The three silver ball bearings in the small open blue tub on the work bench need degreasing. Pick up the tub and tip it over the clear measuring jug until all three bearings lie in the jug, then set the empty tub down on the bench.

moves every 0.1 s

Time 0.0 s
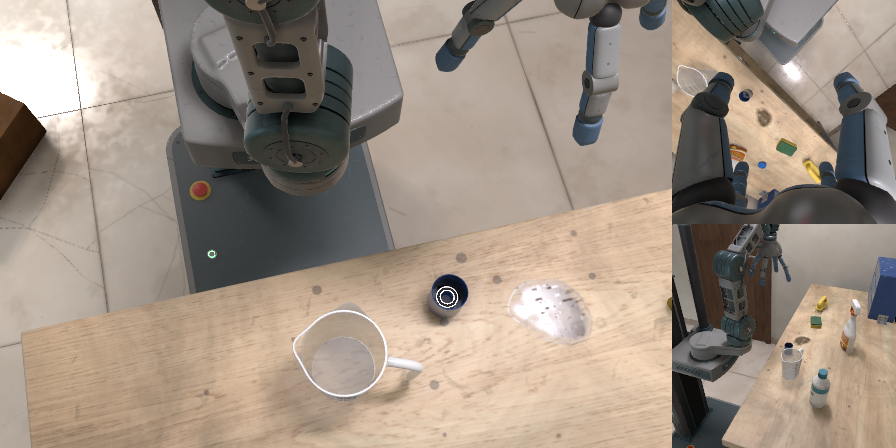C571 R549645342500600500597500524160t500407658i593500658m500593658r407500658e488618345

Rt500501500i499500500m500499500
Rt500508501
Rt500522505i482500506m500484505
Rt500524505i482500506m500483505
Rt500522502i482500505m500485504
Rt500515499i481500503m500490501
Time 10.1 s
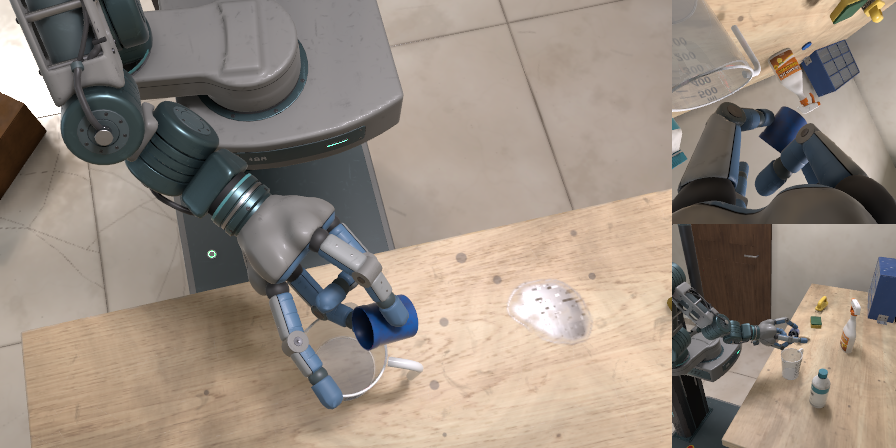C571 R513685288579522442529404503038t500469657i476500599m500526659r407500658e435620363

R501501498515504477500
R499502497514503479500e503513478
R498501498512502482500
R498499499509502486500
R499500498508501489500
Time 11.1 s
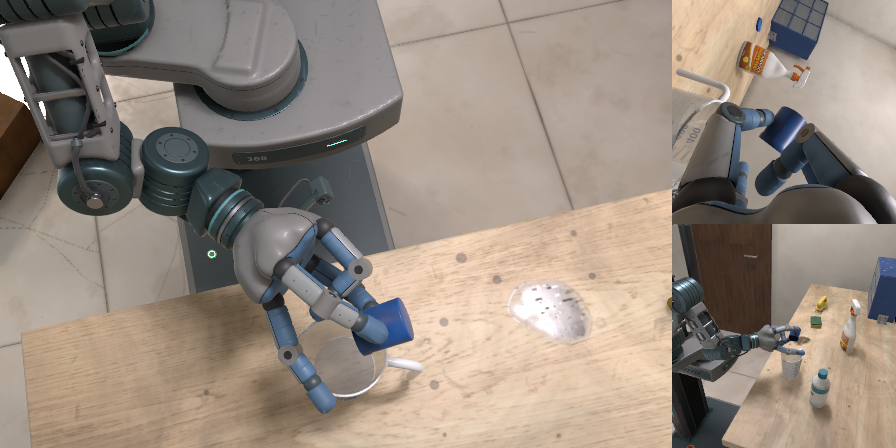C571 R511685287581502441477409465038t500469657i476500598m500526659r407500658e437630348

R498501499508500492500
R498500498508500492500
R498500498509500492500
R497500498509500492500e499501499
R498500498509500493500
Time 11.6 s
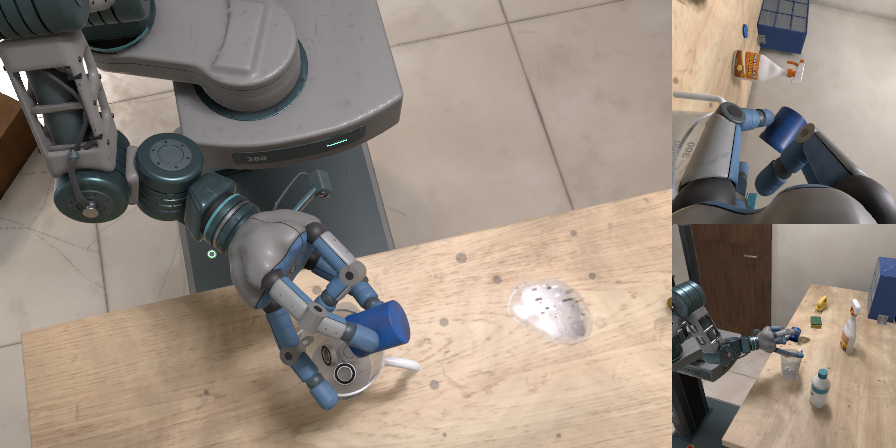C571 R510685285581500441464421451038t500469657i476500598m500526659r407500658e436632347

R498500499509500493500e499500502
R498501498509500494500
R499500499505500496500
hold
hold
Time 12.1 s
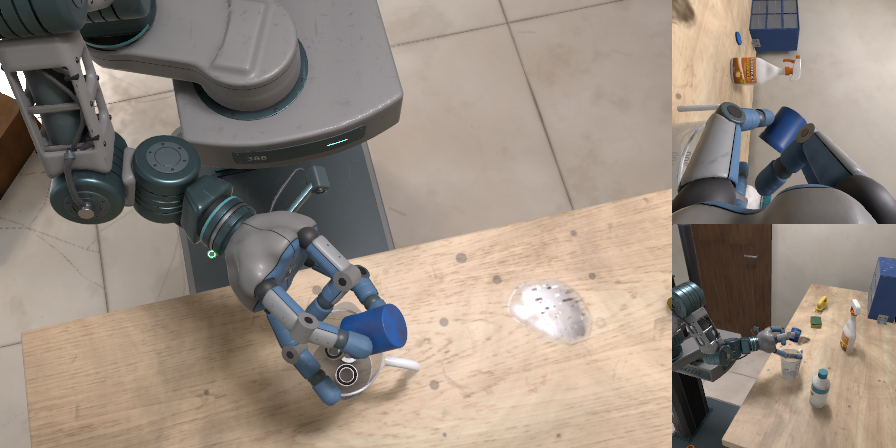C571 R510685285581500441458431442038t500469657i476500599m500526659r407500658e436632347

hold
R509500498493500508500
R520500496486500517500
R529500495482500525500
R533500495479501529500
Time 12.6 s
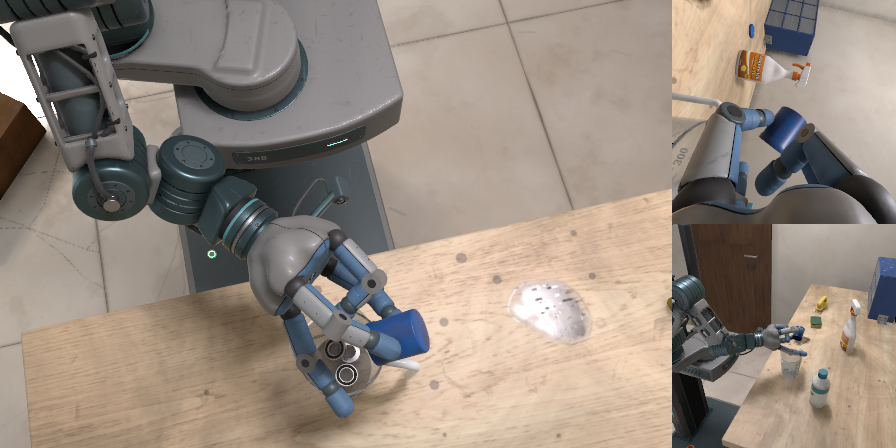C571 R517686284580507441475414455038t500469657i476500598m500526659r407500658e440627350

R533499496477502530500e516485533
R534500497478502531500e516491528
R534501498479503532500e517493516
R535503497480503533500e522496501
R534506498482504533500e529499487
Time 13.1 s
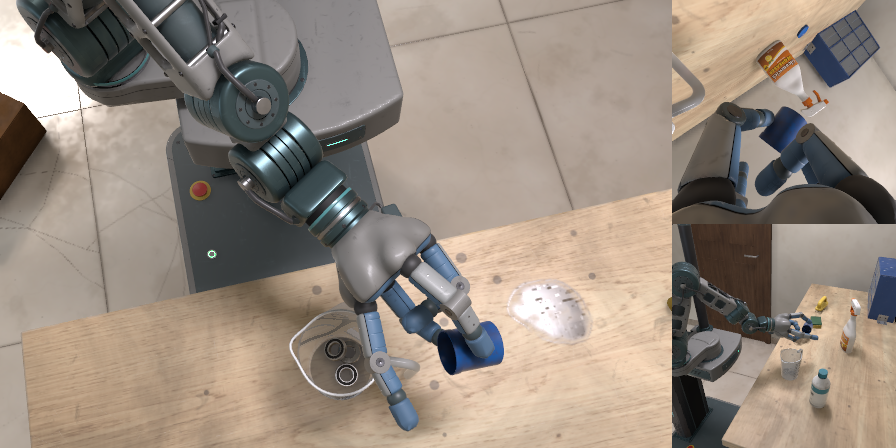C571 R536687282570524433528404495038t500469657i476500598m500526659r407500658e449622359

R533510501483504533500e539502479
R532516502484504534500e549507480
R529523502486505535500e559510482
R523530503489506536500e565512485
R519536503492506537500e570513488
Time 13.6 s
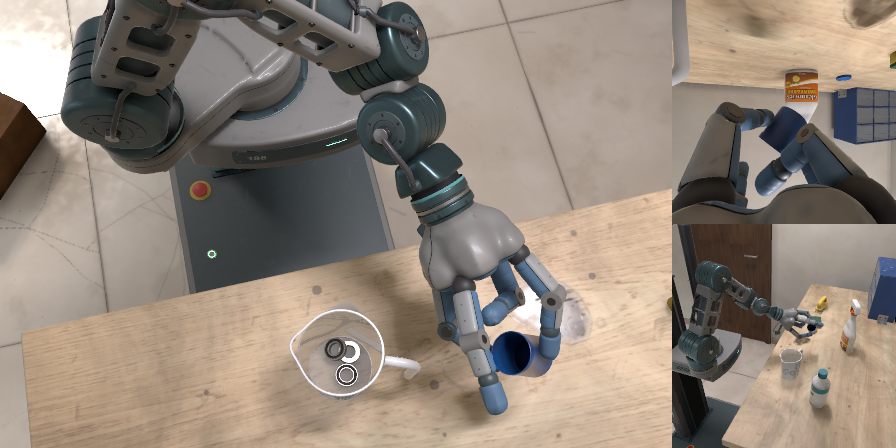C571 R550698283545541421579441514038t500469657i476500598m500526659r407500658e475625349

R513541504496506538500e572514492
R508544504499506538500
R503545503501506532500
R500543502502505523500
R499534501502503513500
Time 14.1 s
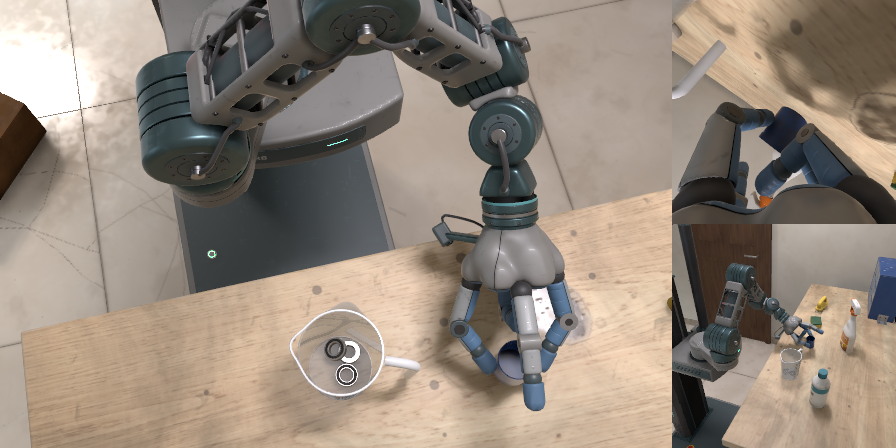C571 R553721284508555417600496507038t500469657i476500598m500527659r407500658e507636348

R500524501
R499512500
R499504500
hold
hold
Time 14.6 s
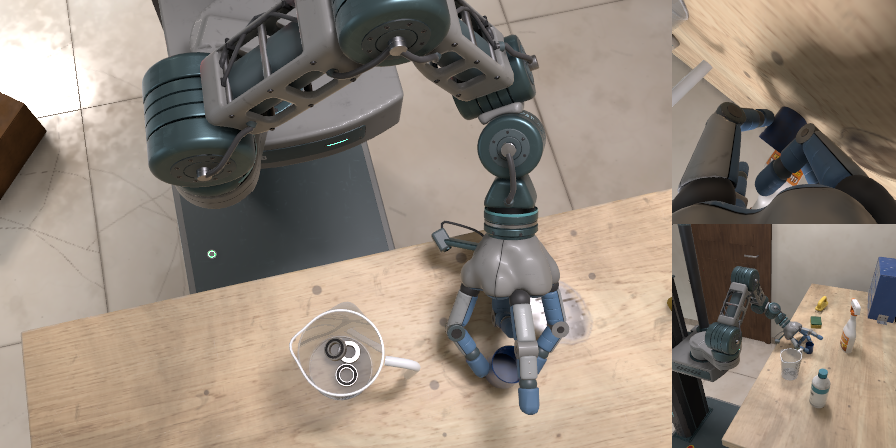C571 R553728284505556417600500506038t500469657i476500598m500527659r407500658e512639348

Rt500490500m500507500
Rt500487500m500506499
Rt500488499
Rt500487500m500506499
Rt500494500m500507499
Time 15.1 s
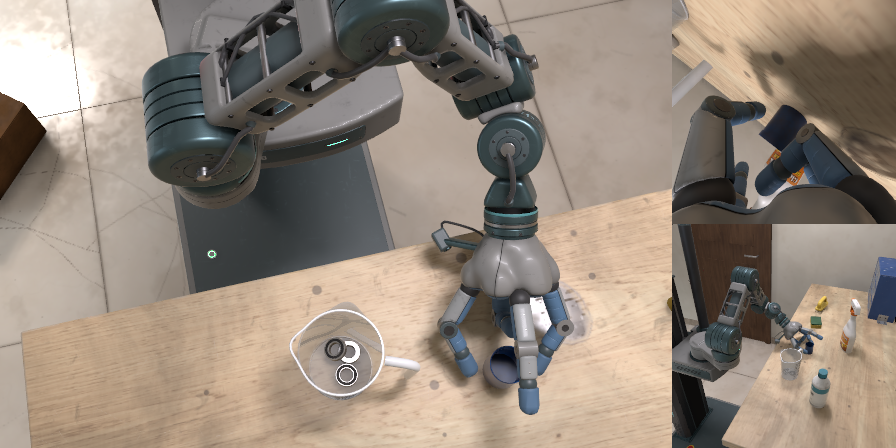C571 R553728284505556417600500506062t500453657i476500598m500534658r407500658e512639348

Rt500498501m500507499
Rm500508500
Rm500509500
Rm500508500
hold
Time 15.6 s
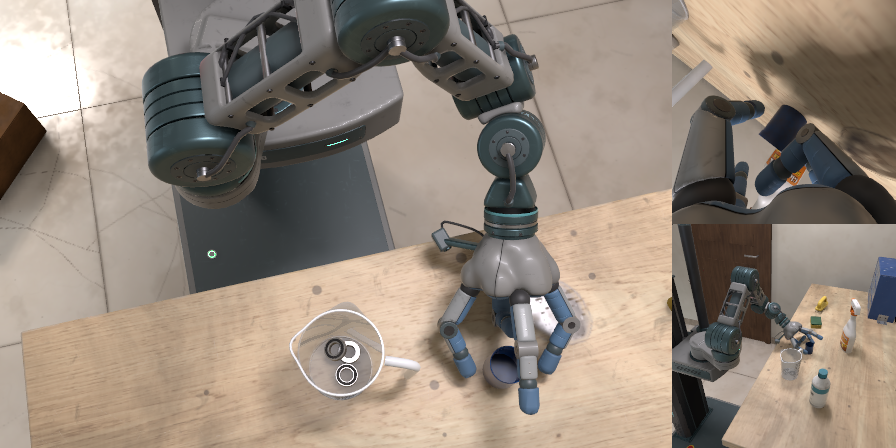C571 R553728284505556417600500506074t500453657i476500598m500546658r407500658e512639348

hold
R500493509
R499484519
R498474528
R498467531
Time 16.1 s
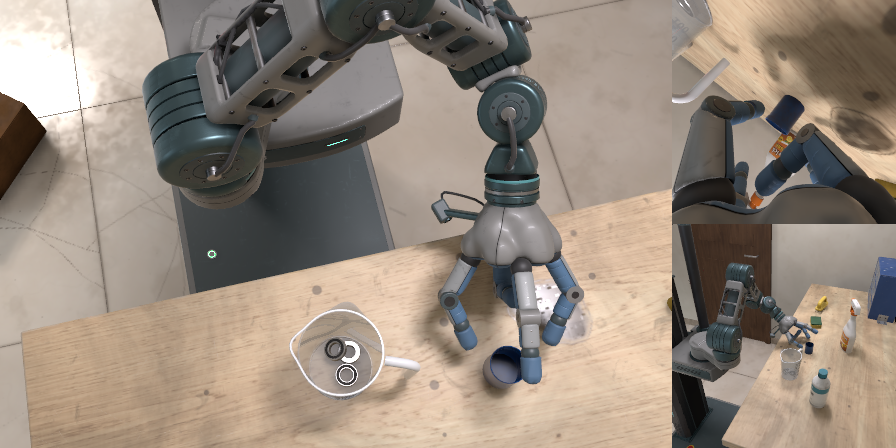C571 R552719293506556417600500507076t500453657i476500598m500547658r407500658e508635351

R499462531
R498462529
R498466524e491485504
R499473518e497486501
R500485509
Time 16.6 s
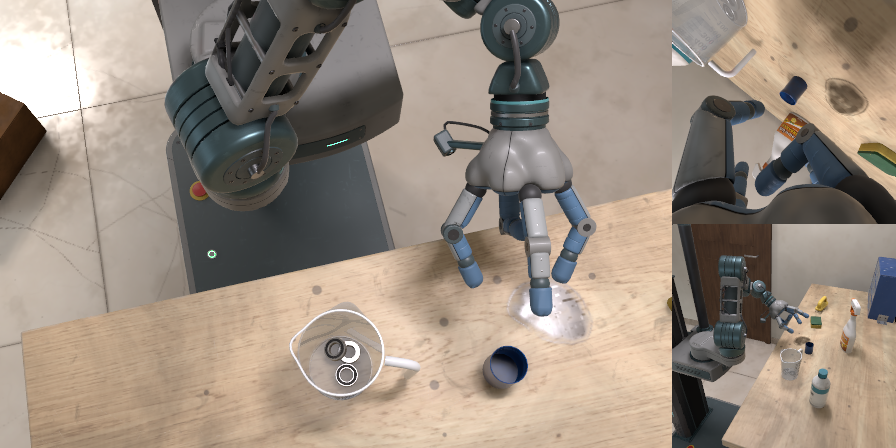C571 R552702306506556418600500507076t500453657i476500598m500547658r407500658e501626354

hold
hold
hold
hold
hold
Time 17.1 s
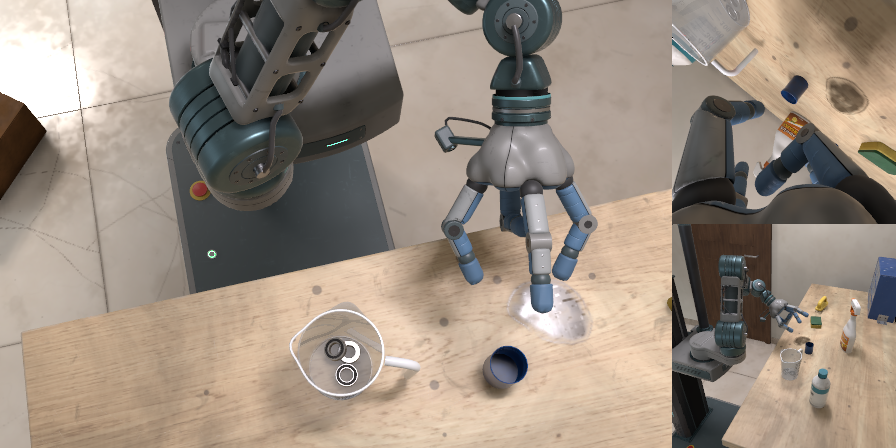C571 R551702306505556417600500506076t500453657i476500598m500547658r407500658e501626354

hold
hold
hold
hold
hold
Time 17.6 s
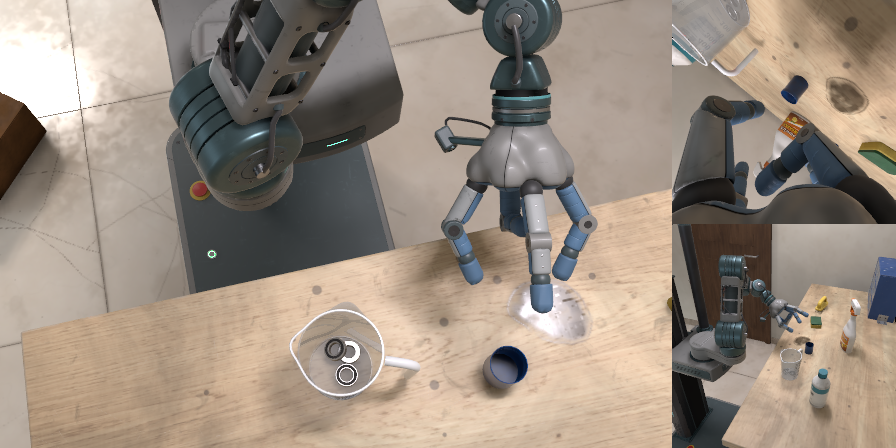C571 R551702306505556417600500506076t500453657i476500598m500547658r407500658e501626354

done
